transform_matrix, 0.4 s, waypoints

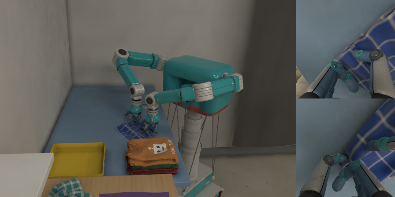R 426 -149 15, 5 1 -100, 100 -9 5, 2, tips 0 -5 121, -17 0 79, 0 10 123, -98 0 106. L 437 5 16, -3 1 -100, 100 -9 -3, 29, tips 0 28 121, -17 0 79, 0 -15 123, -98 0 106. Base. Camera 1446 894 786, -68 -63 -38, -69 72 4
right matrix: 0.087 0.995 0.048 0.426 0.996 -0.087 0.008 -0.149 0.012 0.047 -0.999 0.015; gripper: 0.002; thumb: 0.000 -0.005 0.121; index: -0.017 0.000 0.079; middle: 0.000 0.010 0.123; ring: -0.098 0.000 0.106
left matrix: 0.092 0.995 -0.030 0.437 0.996 -0.092 0.005 0.005 0.003 -0.030 -1.000 0.016; gripper: 0.029; thumb: 0.000 0.028 0.121; index: -0.017 0.000 0.079; middle: 0.000 -0.015 0.123; ring: -0.098 0.000 0.106
base: 0.000 0.000 0.000

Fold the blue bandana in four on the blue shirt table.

right matrix: 0.087 0.995 0.047 0.426 0.996 -0.088 0.006 -0.150 0.010 0.046 -0.999 0.013; gripper: 0.015; thumb: 0.000 -0.008 0.120; index: -0.017 0.000 0.080; middle: 0.000 0.021 0.122
left matrix: 0.092 0.995 -0.035 0.437 0.996 -0.092 0.007 0.005 0.004 -0.036 -0.999 0.014; gripper: 0.034; thumb: 0.000 0.033 0.123; middle: 0.000 -0.015 0.124
